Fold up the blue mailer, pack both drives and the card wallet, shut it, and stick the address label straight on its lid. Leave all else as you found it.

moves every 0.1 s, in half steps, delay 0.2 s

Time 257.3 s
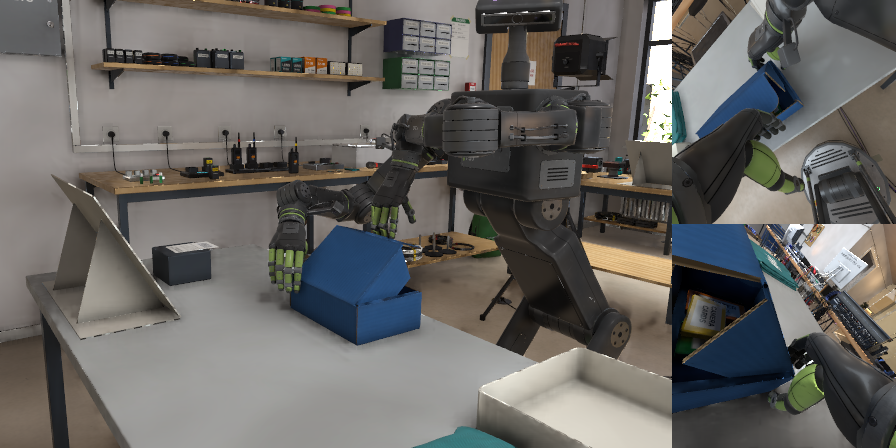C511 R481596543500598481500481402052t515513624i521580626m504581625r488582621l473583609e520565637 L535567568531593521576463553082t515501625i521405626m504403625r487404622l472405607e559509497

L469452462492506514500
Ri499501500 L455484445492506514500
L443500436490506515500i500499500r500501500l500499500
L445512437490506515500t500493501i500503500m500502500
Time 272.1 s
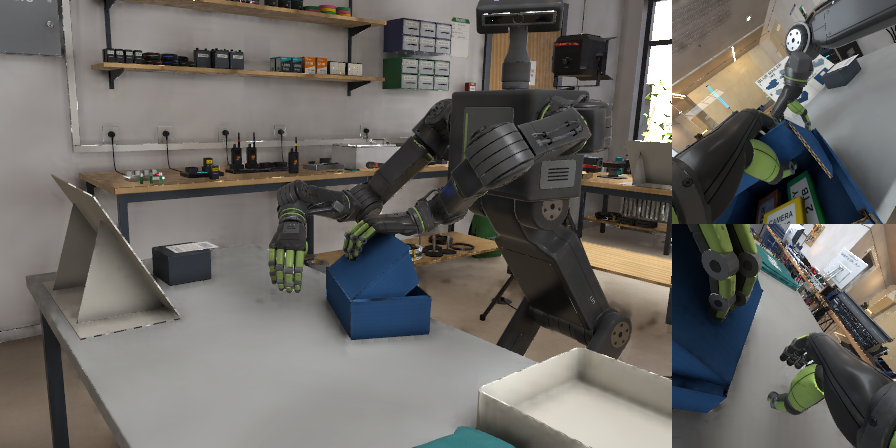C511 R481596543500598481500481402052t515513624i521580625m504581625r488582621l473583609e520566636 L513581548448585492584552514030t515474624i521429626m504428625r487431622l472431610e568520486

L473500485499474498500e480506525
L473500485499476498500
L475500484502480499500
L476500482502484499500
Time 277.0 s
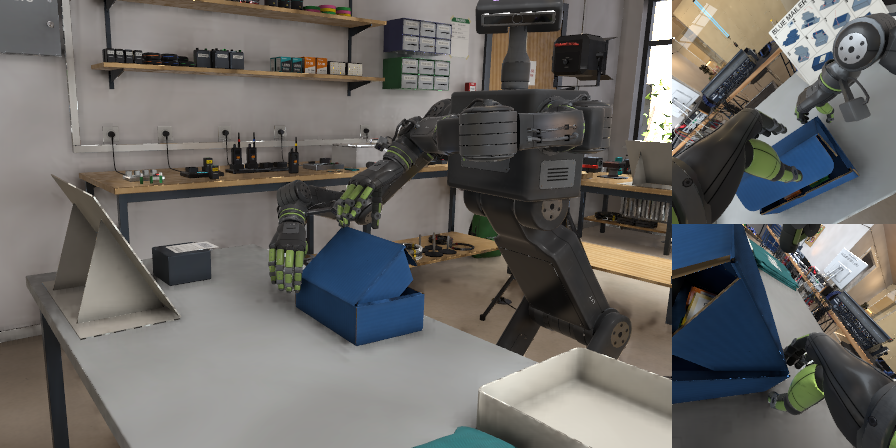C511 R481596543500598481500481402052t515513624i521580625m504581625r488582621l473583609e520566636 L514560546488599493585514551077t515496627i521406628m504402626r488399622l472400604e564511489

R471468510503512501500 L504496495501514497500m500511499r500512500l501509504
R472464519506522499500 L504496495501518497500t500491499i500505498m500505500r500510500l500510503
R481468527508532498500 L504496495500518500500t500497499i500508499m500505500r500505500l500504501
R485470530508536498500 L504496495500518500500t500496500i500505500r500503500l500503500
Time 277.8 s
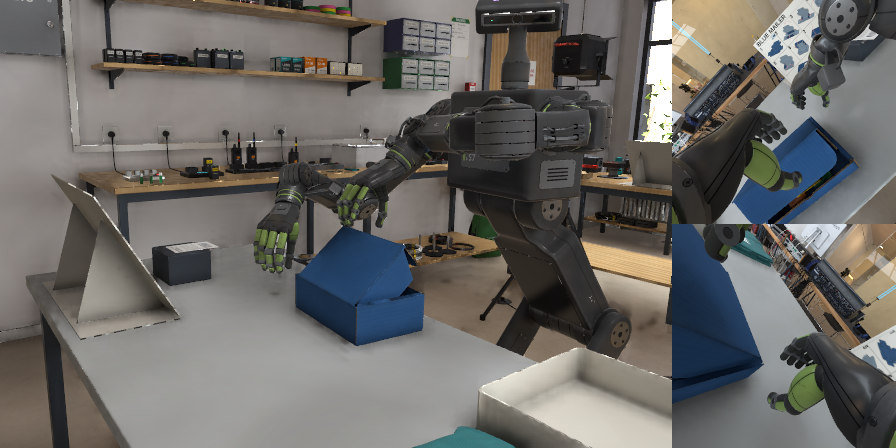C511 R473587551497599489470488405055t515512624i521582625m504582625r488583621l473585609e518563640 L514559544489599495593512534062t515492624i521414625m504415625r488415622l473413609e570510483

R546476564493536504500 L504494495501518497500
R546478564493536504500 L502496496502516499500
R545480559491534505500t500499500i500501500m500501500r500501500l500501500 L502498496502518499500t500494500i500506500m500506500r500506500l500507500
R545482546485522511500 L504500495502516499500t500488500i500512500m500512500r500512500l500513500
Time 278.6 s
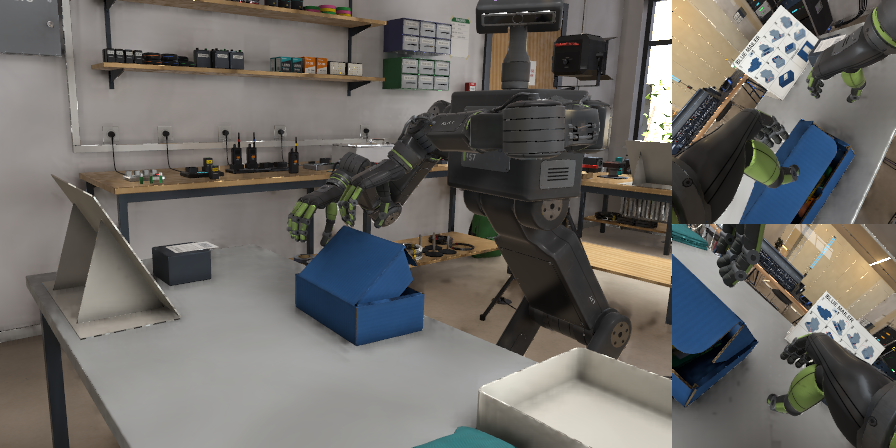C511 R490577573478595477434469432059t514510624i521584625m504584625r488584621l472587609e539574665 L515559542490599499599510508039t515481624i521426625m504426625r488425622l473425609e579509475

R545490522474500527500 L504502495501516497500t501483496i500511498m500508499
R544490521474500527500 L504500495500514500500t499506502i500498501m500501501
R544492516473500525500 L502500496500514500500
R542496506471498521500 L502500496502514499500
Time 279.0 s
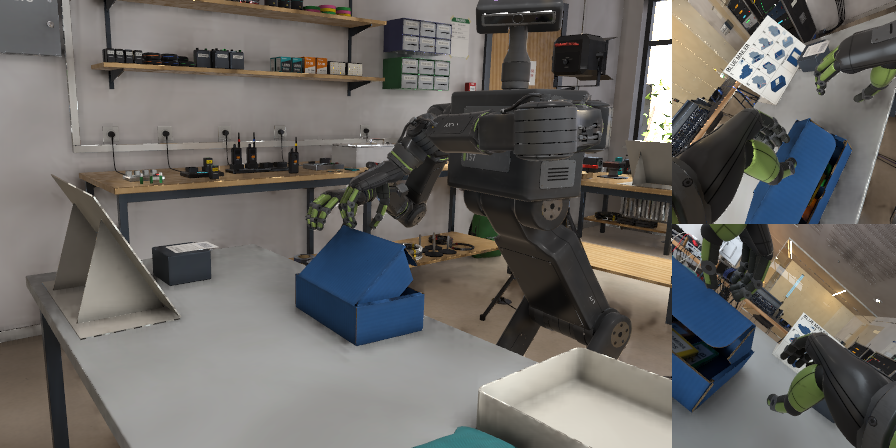C511 R499574578461582459443443441059t514510624i521584625m504584625r488584621l473587609e560576677 L515560542491600500600509496024t516471623i521433625m504430625r488429622l473427609e582509473

R542500492470496520500 L502500496502512499500
R540504482469496518500 L502500496500508500500t500501500
R538504478468496516500
R538502478465494515500
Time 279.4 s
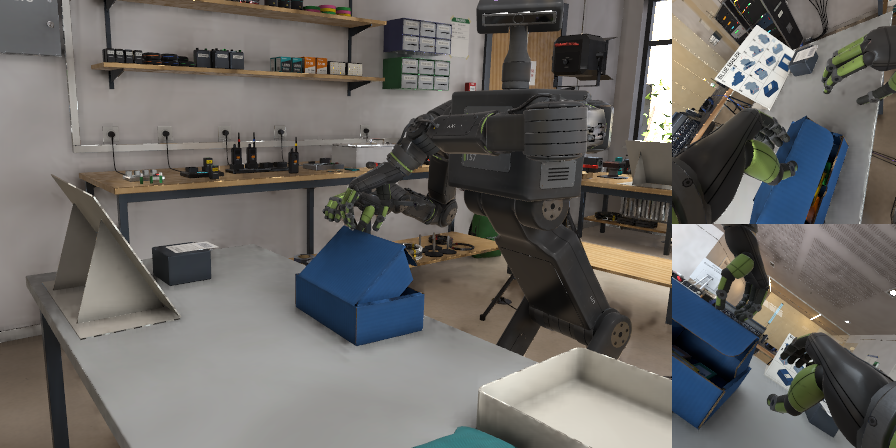C511 R508572578449563442455423455059t514510624i521584625m504584625r488584621l473587609e584576678 L516560541492600501599508486032t515476625i521430625m504429626r488429622l473427609e585510471

R538502478465494515500
R538502478465496515500
R537502476465496515500
R536506470470494515500
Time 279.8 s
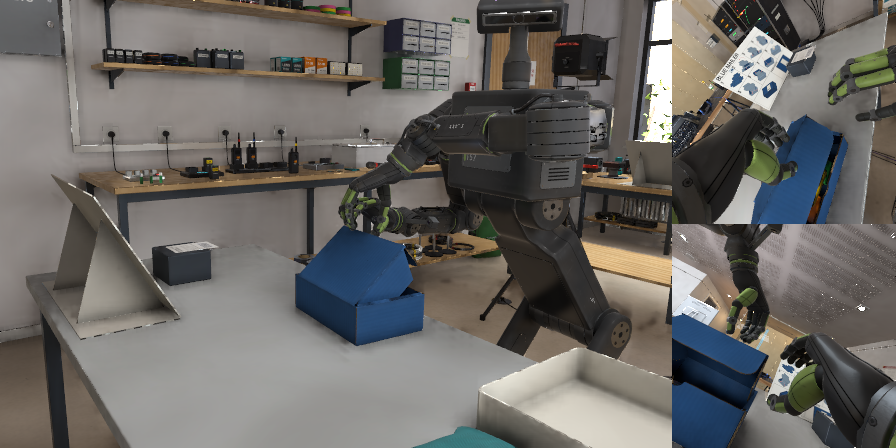C511 R516572572445540427466409476059t514510624i521584625m504584625r488584621l473587609e600578669 L516560540492600501598508484032t515477625i521430625m504429626r488429622l473427609e586510471

R532510463471494514500
R531514457473496513500
R529514454475496512500e481518455
R517508469485496506500e479514480
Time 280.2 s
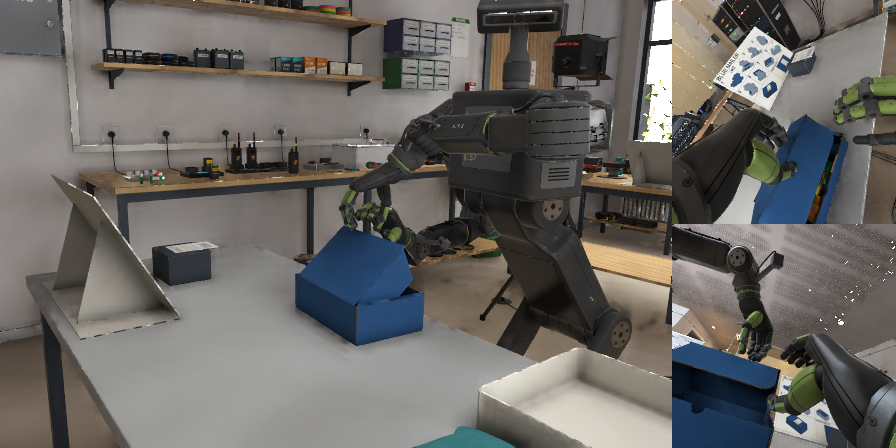C511 R524572565444515419478402498059t514510624i521584625m504584625r488584621l473587609e606580657 L516560540492600501598508485032t515477625i521430625m504429626r488429622l473427609e585510471

Re488506495
hold
R499498503500500500500
hold
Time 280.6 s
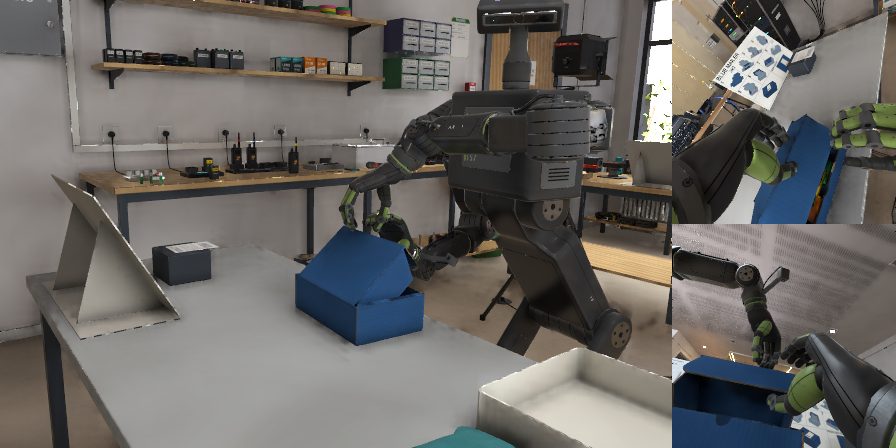C511 R527574558445502416483402509059t515510624i521584625m504584625r488584621l473587609e604582651 L516561540492600501598508485032t515477625i521430625m504429626r488429622l473427609e585510471

Lt500498500i500501500m500501500r500501500l500502500
R492498491e485506497 L500504500t500499500
R484496479498500501500e470512492 L500510500499500498500r500501500l500501500
R478494473e468514481 L498514501
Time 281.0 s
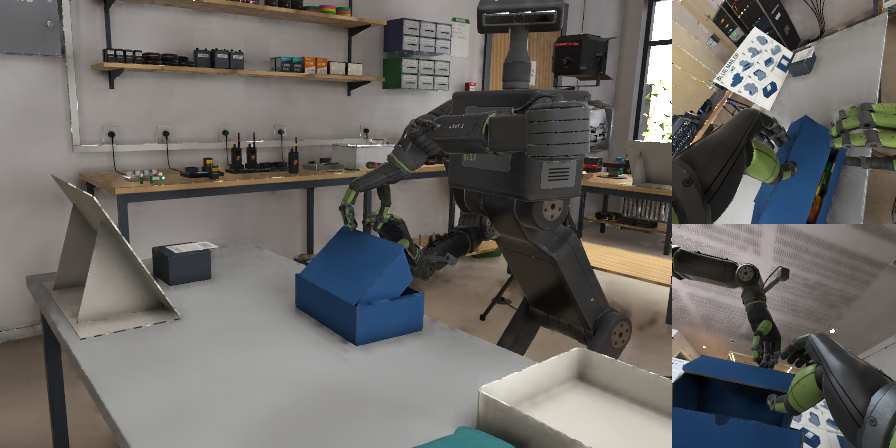C511 R527574558445502417483402509059t514510624i521584625m504584625r488584621l473587609e604582651 L516561540492600501598509484031t515476625i521430625m504430626r488430622l473428609e585510471

R478494473498502501500e477512476 L497512499
R481494474e482510473 L499512498500502500500m500501500e502500499
R484492477e483506475 L502510499
R493484488e494502490 L501504502499500494500
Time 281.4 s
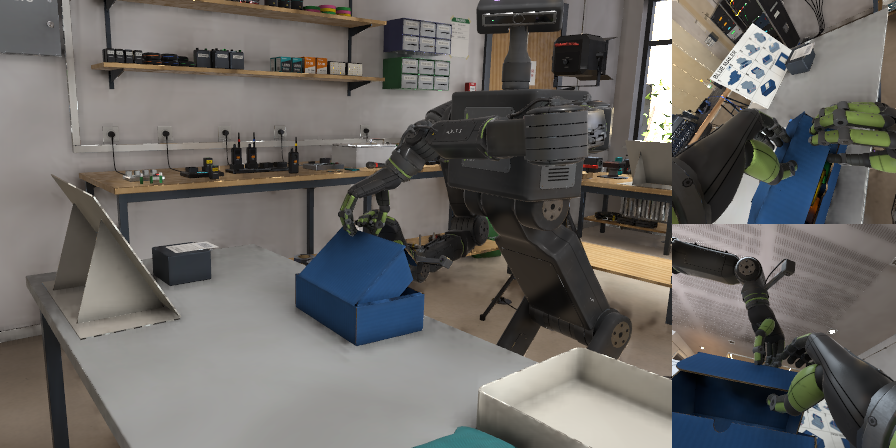C511 R522573552444500417484402510059t514510624i521584625m504584625r488584621l473587609e598585648 L515564540492600501598508484030t515476625i521431625m504430626r488430622l473428609e585511471

R503478501502500499500e506498503 L499500503498498489500
R508476507503500498500 L498496504497498488500
R509476508505498497500 L499496503497498488500i501501500
R508478507505498497500 L499496503497500488500
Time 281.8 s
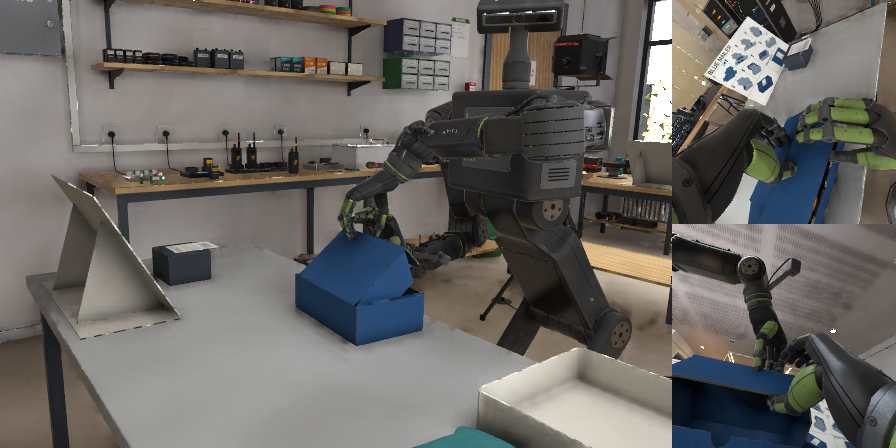C511 R521570550444501417484402509060t514509624i521584625m504584625r488584621l473587609e596586645 L515565540498600500599502485030t515476625i521431625m504431626r488430622l472428609e584510472

R508478507505498497500t501501501 L499496503499500487500
R507478505505500497500 L499496503499500487500
R506478503503500498500 L499496503497500488500
R504484502501500497500 L499498503498502492500
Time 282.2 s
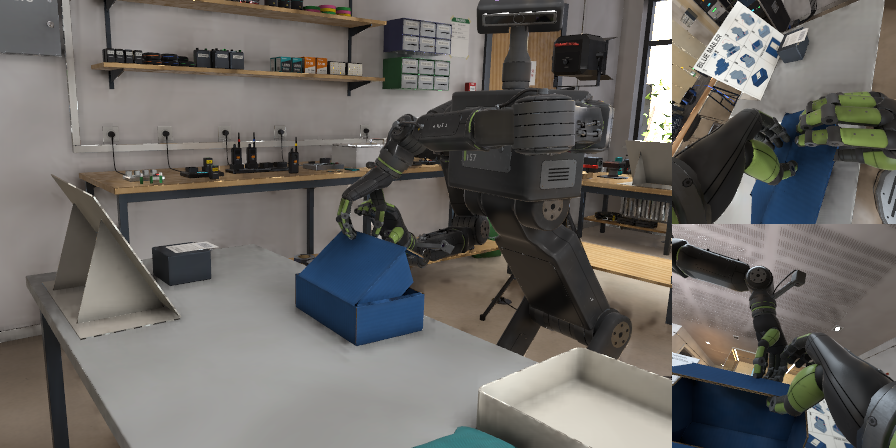C511 R523565551446507416481402505061t515508624i521584625m504584625r488584621l473587609e598585648 L515564540508600499599492485030t515476625i521430626m504431626r488430622l472428609e581507474

Rt500503500
R501498502500500500500 Li500502500
hold
R500500500 Li500503499
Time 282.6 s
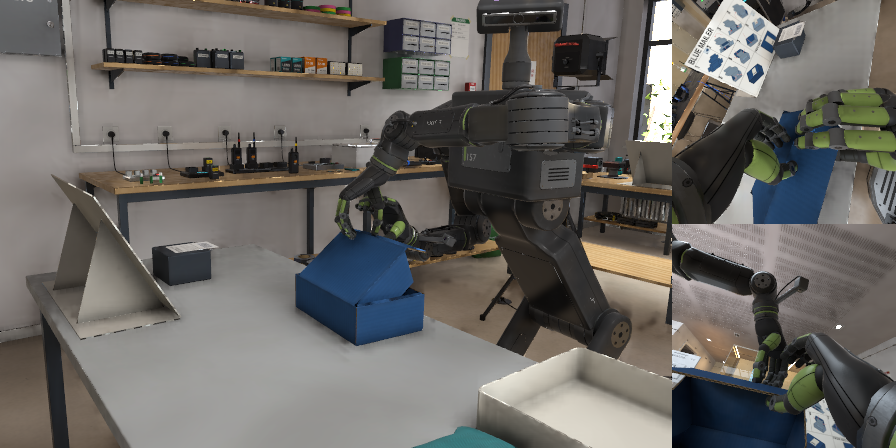C511 R524563551446508417479402504060t515509625i521584625m504584625r488584621l473587609e600584649 L515564540512599498598487485030t515476625i521430626m504431626r488430622l472428609e579506475

R499510498 Lt500499500
R496520498
R495524496502498499500
R495526496t500499500
R498528497503500498500
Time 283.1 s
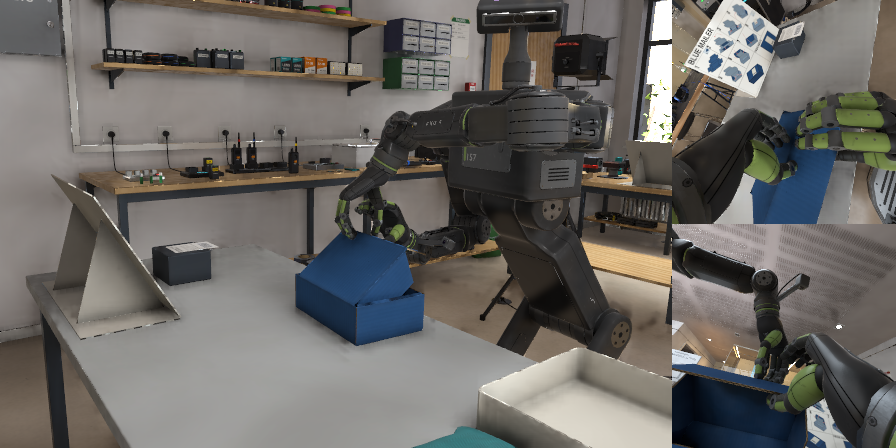C511 R523566551446508417480402504059t515510625i521584625m504584625r488584621l473587609e599584649 L515564540512599498598487485029t515475625i521432625m504431626r488430622l472428609e579506475

R499528498505500497500 Li499501500
R500518500 Li499500500
hold
hold
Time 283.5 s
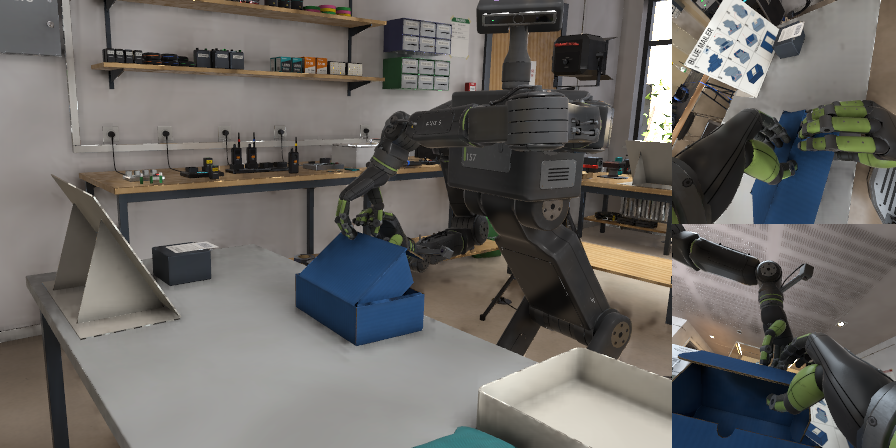C511 R522572550446511416478402501059t515510625i521584625m504584625r488584621l473587609e597585648 L515564540512599498598487484028t515475625i521432625m504431626r488430622l472428609e579506475

Li501499501
R503498505t500499500i500502501m500501500r500501500l500501500
R508502518
R511506535t500500499i499500500m499500500l500499500
R495506556507500496500i500499500l500499500
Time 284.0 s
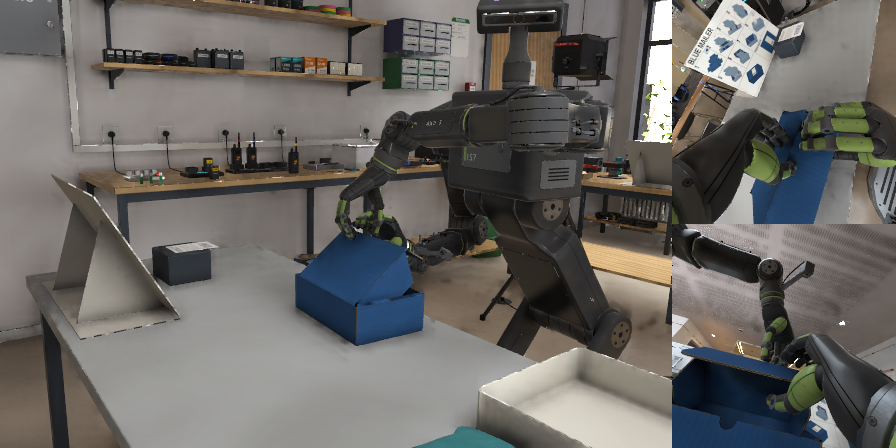C511 R522573550447512416478403500060t515509625i521584625m504584625r488585621l472587609e597585649 L515564540512599498598487485029t515475625i521432626m504431626r488430622l472428609e579506475

R477504569515502494500t500501500i500498500m500499500r500499500l500499500
R466502570521504493500t500506500m501498500 Li500500499
R462502563522504490500t500501500m501499500 L501496502t500503500i499497499m500497500r500498500l500498500
R461496548527506487500 L503488501
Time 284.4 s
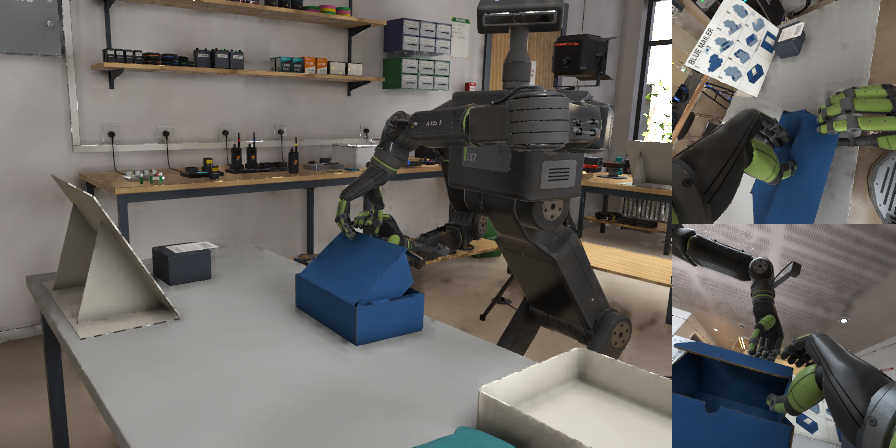C511 R521575561447518417475403495060t515509624i521584626m503584625r488585621l472586609e598582659 L515564540512599498598488485029t515475625i521431626m504431626r488430622l472428609e579506475

R461492532531506487500 L503478501t500505500i500495500m500495500r500495500l500495500
R461490525533506486500 L503482501500494500500
R461490525533506486500 L501492502500488500500t500505500i500495501m500495500r500495500l500495500
R461490525533506486500 L499498503500486500500
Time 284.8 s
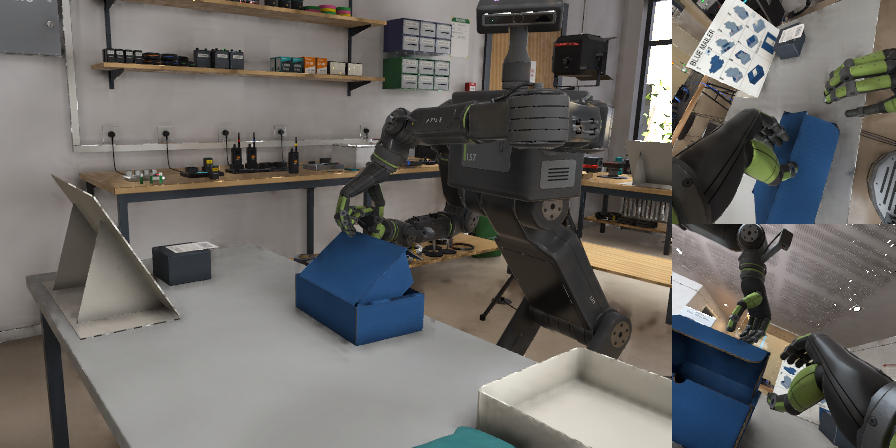C511 R512576572447540425466409476057t515511624i521583626m504583625r488584621l472586609e594579670 L515562540512599498598488485035t515478625i521428625m504428626r488428622l472426609e579505475

R460490523532506484500 L501500502500484500500t500505500i500496500m500496500r500496500l500496500
R459490521532506484500 L502500503500482500500t500504500i500496500m500496500r500496500l500496500
R460492518532506484500t500501501i500501500r500498500l500498500 L504502502500482500500t500504500r500496500l500496500
R462498501530504480500t500506500i500498500m500499500 L504502502498484501500t500504500i500496500m500496500r500496500l500496500
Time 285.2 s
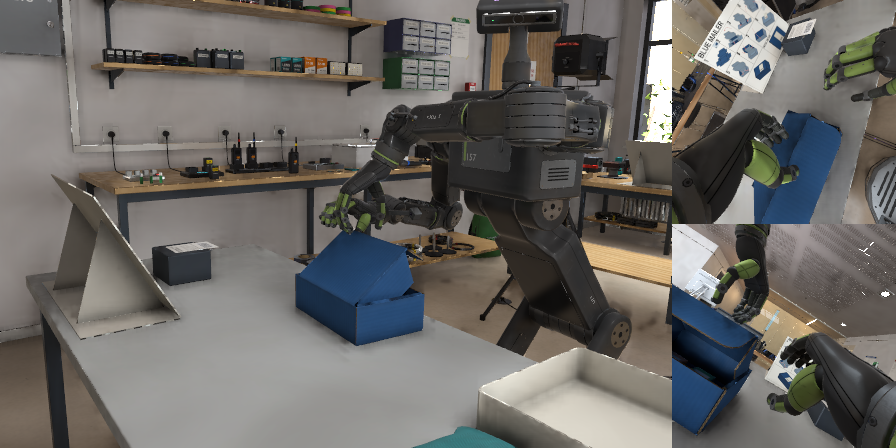C511 R503575578450563440454422457058t515511624i521583626m504583625r488584621l472586609e582578677 L515561540512599499599488495045t515483625i521423626m504423626r488422622l472421609e578504476

R465504483528500477500t500501500 L504502502498484501500t500505500i500496500m500496500r500496500l500496500
R465508476527500475500t500507500i500497500m500498500 L503502501500482500500t500505500i500495500m500495500r500495500l500495500
R464510474527500475500t500498500i500499500m500499500 L503502501500482500500t500505500i500495500m500495500r500495500e491494508
R464510474527500475500 L504502502500484500500t500505500i500495500m500495500r500495500l500496499
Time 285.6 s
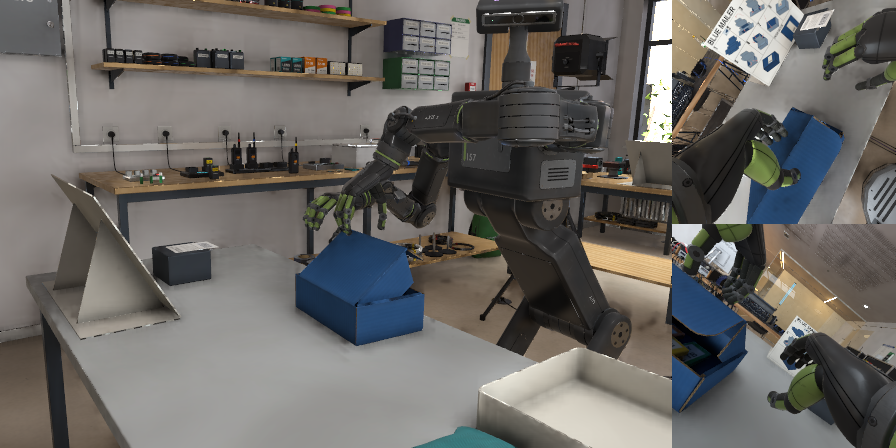C511 R495576579460581458443442442053t515514624i521582626m504583625r488583621l472584609e561577677 L515562541512599500599488508055t515488625i521418626m504418626r488417622l472415609e576505478

R464508474526500473500t500497500i500499500m500499500r500498500l500499500 L505500504500484500500t500506500i500494500m500494500r500495500l500496499
R464508474525500474500 L504500502500482500500r500495500l500496499
R468508472524496477500r500499500 L504500502500482500500t500506500i500494500m500494500r500494500l500495498
R478510469515482487500 L504502502500484500500
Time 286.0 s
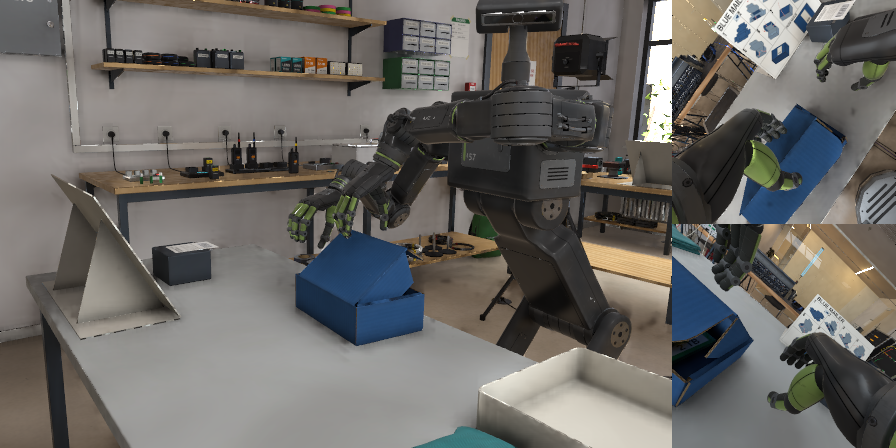C511 R487579575477594476434467433053t515513624i521581626m504582625r488582621l472584609e541574666 L515563542512599502597488521068t515495625i521411626m504411626r488411622l472409608e574504480

R485508465505470497500 L504502502500484500500
R488510463499464503500 L504502502498484501500
R487510461498464501500 L504500502498484501500
R485510462498464501500 L504500502500490500500
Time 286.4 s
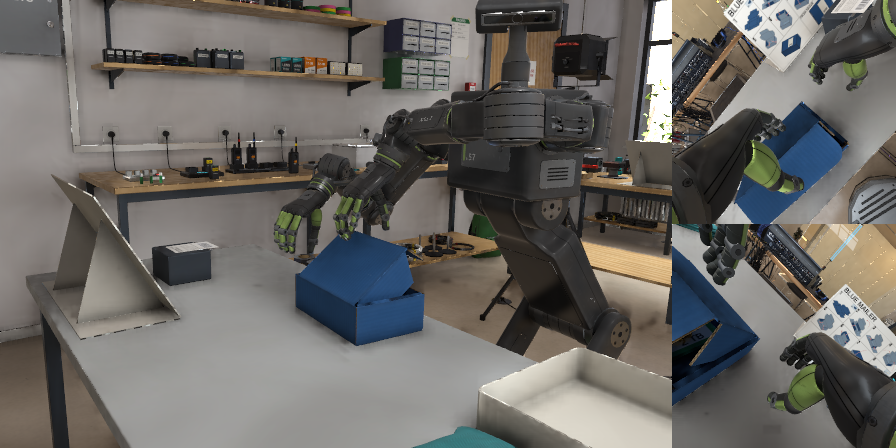C511 R482582568490599486440483422053t515513624i521580626m504581625r488581621l472583609e529570657 L516563542511599504593488533080t514501625i521406626m504406626r488405622l473407608e572505481

R486510460497464502500
R489510460498464501500
R489510460498464501500
R487510461498464501500
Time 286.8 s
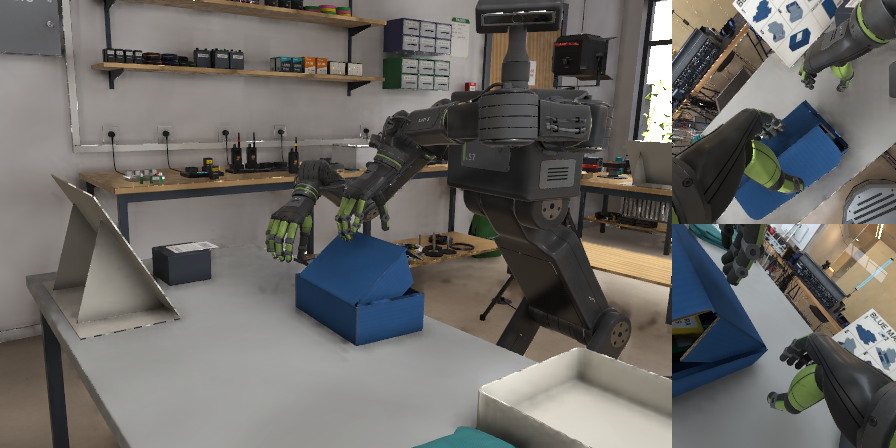C511 R478585560494598483464482408053t515513624i521580626m504581625r488581621l472583609e523566652 L516564543511599505591488541080t514501625i521406626m504406626r488405622l473407608e570505483

R490512462499466503500
R502518460499476503500
R516526456500488500500
R525528463500496500500
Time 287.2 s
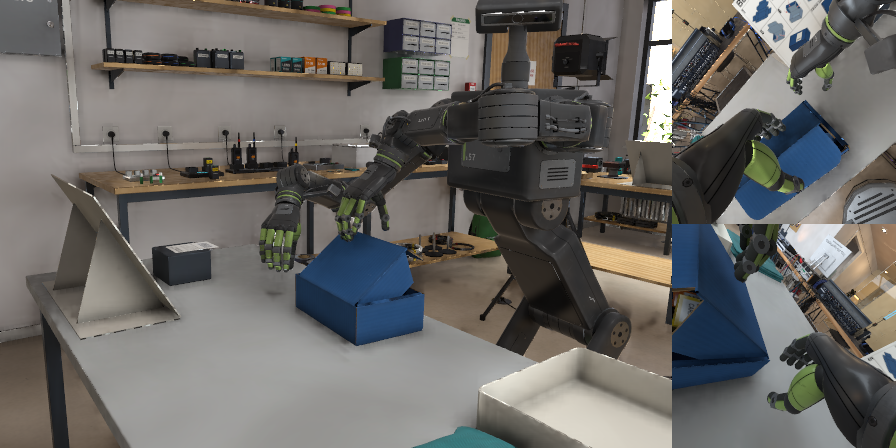C511 R475588551499598482490481402053t515513624i521580626m504581625r488581621l472583609e517562644 L516564543511599505591488540080t514501625i521406626m504406626r488405622l473407608e570505483

R525526472
R523524484
R520518495
R512508500
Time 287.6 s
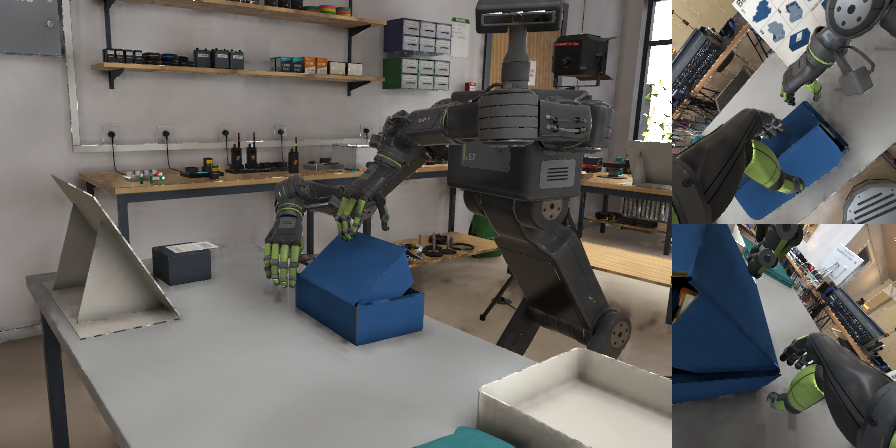C511 R479594543500598481496481402053t515513624i521580626m504581625r488581621l472583609e518564637 L516564543511599505591488540080t514501625i521406626m504406626r488405622l473407608e570505483

L502498499
hold
R503498501
L503500501t501501500i500498500
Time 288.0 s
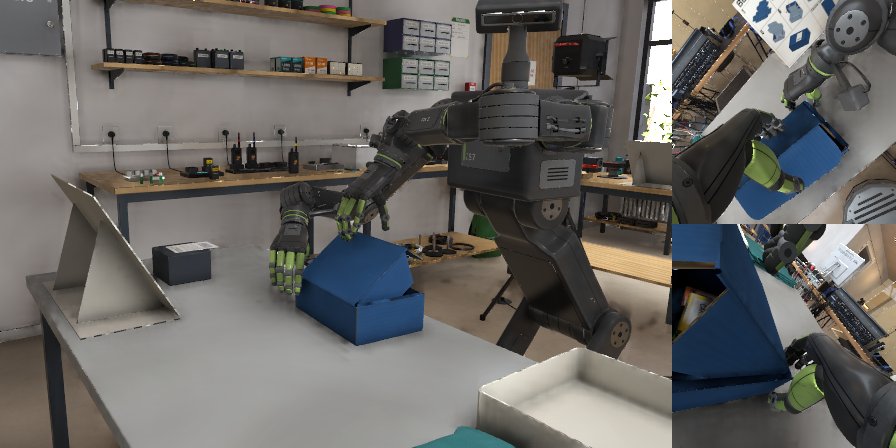C511 R481597542499598481496481402053t515513624i521580626m504581625r488581621l472583609e520566637 L516564542511599505591488540080t514501625i521406626m504406626r488405622l473407608e570505483

R506498503 L504510502498498504500t501494500i500502500m500501499
R509498504 L506522506496498509500t500499500i500501500
R506498503 L507526508t500491501i500504501m500502500
L507526505498500504500t500498499i500502499m500504500r500504500l500501501
L504520500496502509500t500498499i500502499e498508504
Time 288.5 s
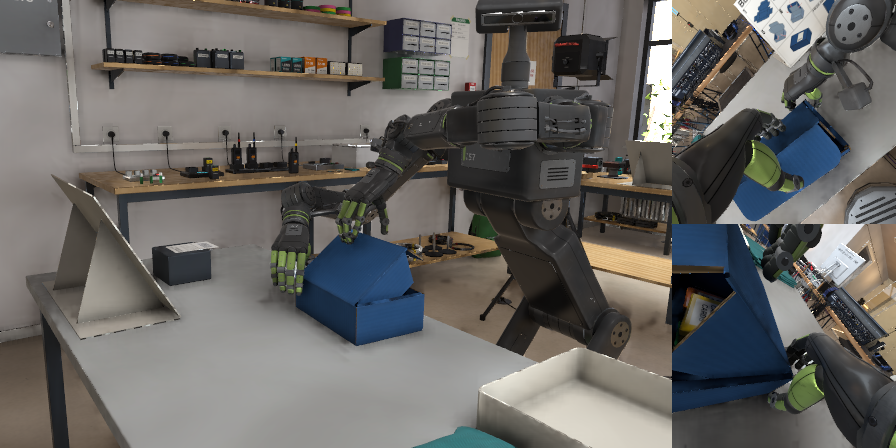C511 R482597543500598481496481402053t515513624i521580626m504581625r488581621l472583609e520566638 L516566543508600503591492541076t515498625i521406626m504407625r488405622l473407608e570506483

L503512498492502518500t500499500i500499500m500501500r500505500
L502508499490502522500t500497501
L502508499490504522500t500491500i500505500m500505500r500506500l500505501
L502506499491504521500t500493500i500505500m500505500
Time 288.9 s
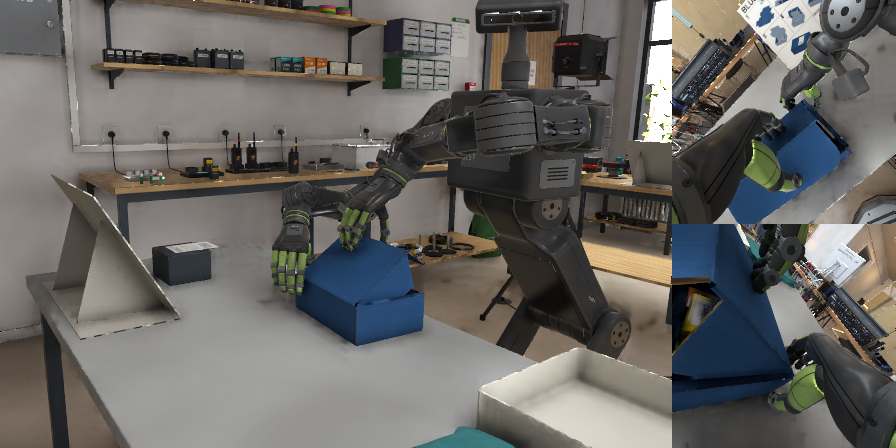C511 R482597543500598481496481402053t515513624i521580626m504581625r488581621l472583609e520566638 L516571543500600500591501541071t515495624i521408625m504410625r488409622l473408608e570509483

L502506499491502521500i500504500r500504500
L502504499491502521500t500495500i500503500m500504500r500504500l500503500
L502504499492504518500i500503500l500503500
L502504499492506518500t500496500i500503500m500503500r500503500l500503500e498504504
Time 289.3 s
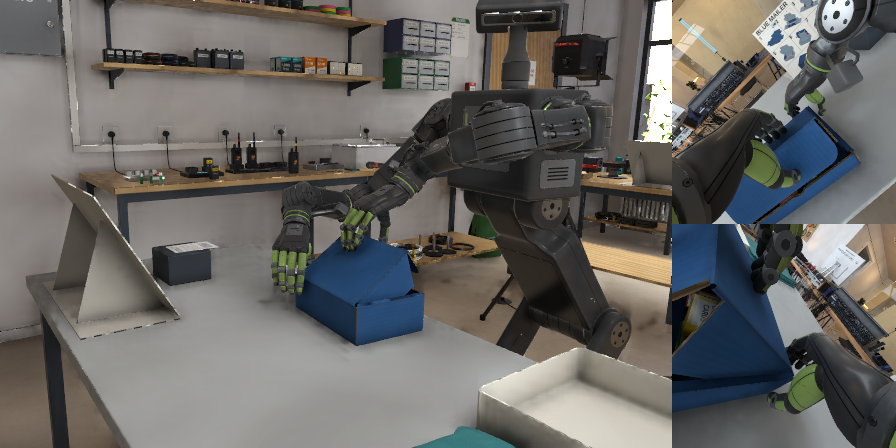C511 R483597543500598481496481402053t515513624i521580626m504581625r488581621l472583609e520566638 L516572543483598493591518538061t515489625i521412626m504414625r488415622l473413609e569512484

L503504501492504518500t500495500i500503500m500503500r500503500l500503500
L502502499492504518500t500496499i500504500m500504500r500504500l500503500
L502502499494506517500t500495499i500504500m500504500r500504500l500504500
L502500499495506519500t500495499i500504499m500504499r500504500l500504500
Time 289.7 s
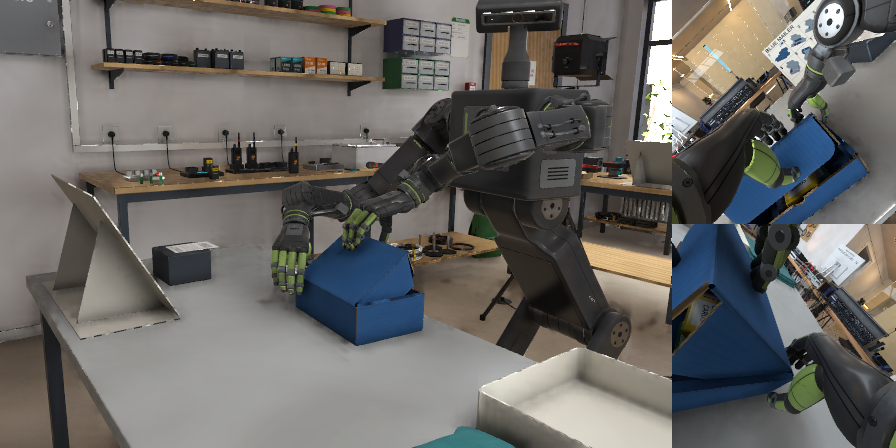C511 R482597543500598481496481402053t515513624i521580626m504581625r488581621l472583609e520566638 L515573542469594488588533534053t515485625i521415626m504418625r488419622l473417609e568513485

L502500499493508520500t500495499i500504499m500503499r500504500l500504500
L502502499491508521500t500495500i500504500m500503500r500504500l500503500
L501502497493508520500t500495499i500503500m500503500l500503500e500506500
L502500499496504514500t500495500i500503500m500503500r500502500
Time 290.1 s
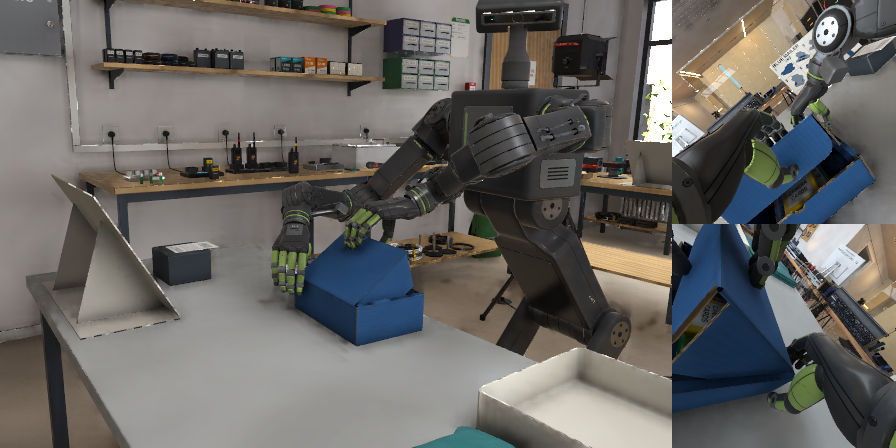C511 R482597543500598481496481402053t515513624i521580626m504581625r488581621l472583609e520566638 L515573542455588485584547527045t515481624i521420625m504423625r488424622l473422609e569516485

Lt500495500i500503500m500503500r500503500l500502500
L500498500i500503500l500502500
Lt500495499i500504500m500503500r500503500l500502500
Lt500494499m500503500l500503500
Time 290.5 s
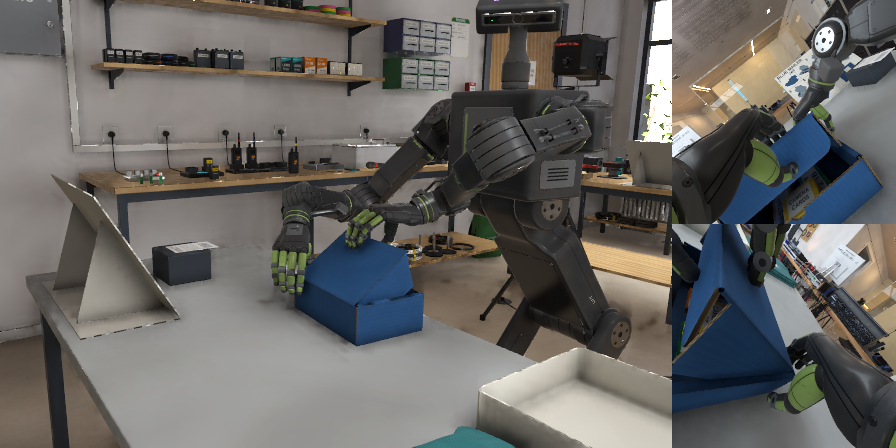C511 R483597543500598481496481402053t515513624i521580626m504581625r488581621l472583609e520566638 L514574542446583484579556523039t516479624i521423625m504425625r488427622l472425609e569518485

Lm500503500r500502500
Li500504499
Lt500495499m500503499l500501500
Lm500503499r500501500
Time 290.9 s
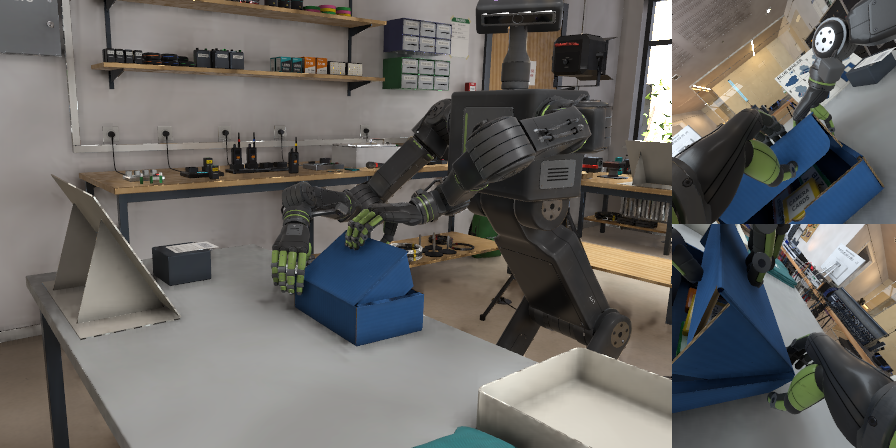C511 R482597543500598481496481402053t515513624i521580626m504581625r488581621l472583609e520566638 L514573542446583484579556523036t516477624i521424625m504427625r488430622l472428609e569517485

Li500503500l500501500
Lm500503500
hold
L505508501498502508500r500501500
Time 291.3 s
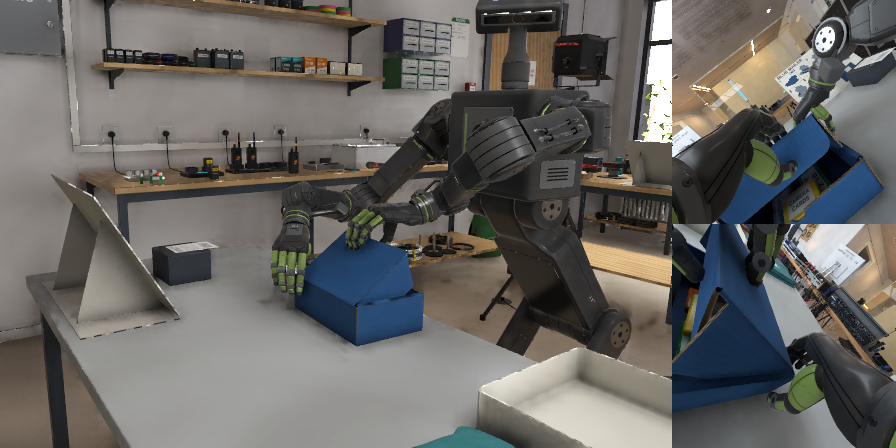C511 R482597543500598481496481402053t515513624i521580626m504581625r488581621l472583609e520566638 L514573542446583484579556523034t516476624i521425625m504428625r488431622l472430609e569517485

L509520504496504516500e503538505
L514526508496504516500t500495499e510554501
L517528509i500503499m500503499r500501500l500501500e515554498
L514524508503500494500e515538498
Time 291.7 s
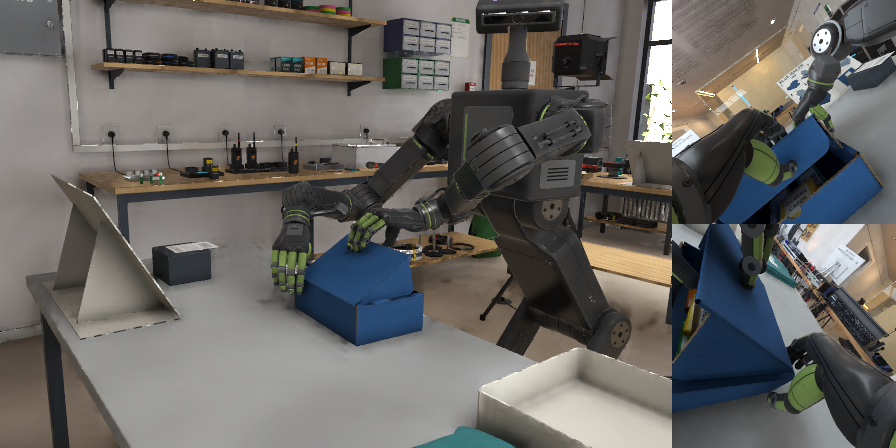C511 R482597543500598481496481402053t515513624i521580626m504581625r488581621l472583609e520566638 L515576542440578484575563520033t516476624i521426625m504429625r488432622l472430609e569521486

L512516509505498481500t500497500i500503500e509512495
L511508507507496473500t500499500i500501500m500501500e503494494
L510504501511496466500t500501500i500499500m500501500e504480491
L509502499512494465500t500500499i500499500m500501500e505478488
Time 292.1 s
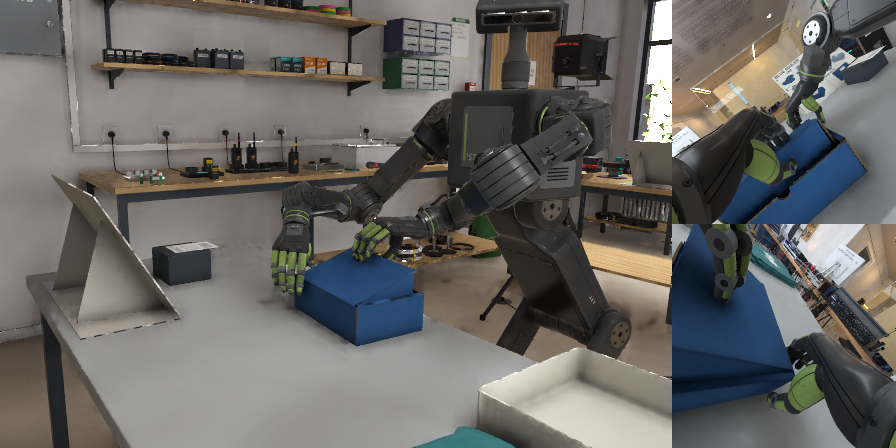C511 R482597543500598481496481402053t515513624i521580626m504581625r488581621l472583609e520566638 L518581544446583485580556522031t516474624i521428625m504428625r488432622l472431609e571529485

L510500497511494466500e504478491
L508500498511494466500t500499500i500502500r500499500e502478492
L509500499511494466500t500501500i500501500m500501499r500498500l500498500
L510504497512496465500
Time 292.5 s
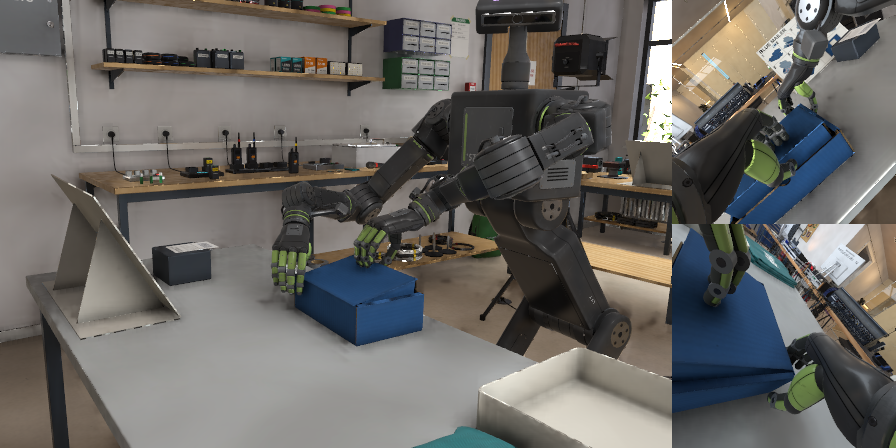C511 R482597543500598481496481402053t515513624i521580626m504581625r488581621l472583609e520566638 L520582544470595490590532529032t516474623i521427625m504427625r488433622l472431609e572525483

L510510494512496465500t500501500m500501500l500499500
L509514492512498465500
L510516494512498465500
L507510496509498476500
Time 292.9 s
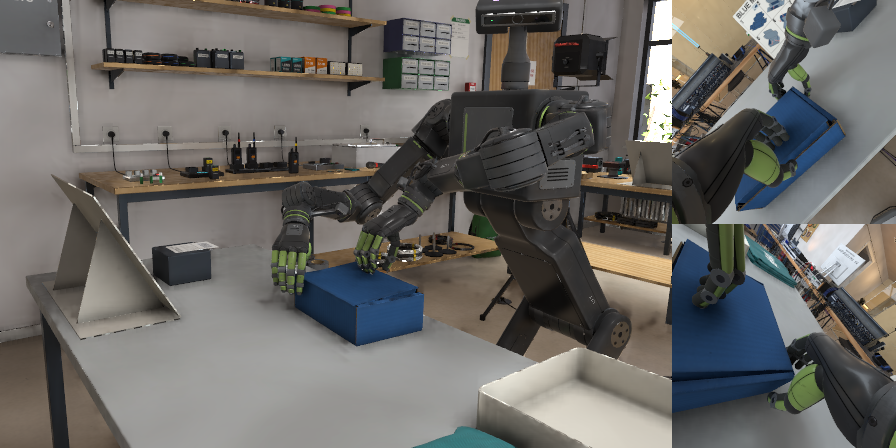C511 R482597543500598481496481402053t515513624i521580626m504581625r488581621l472583609e520566638 L523584543496600498594505534032t516475623i521427625m504428625r488431622l472429609e573521481

Li500501500
L504500500501500497500
Le498494501
hold
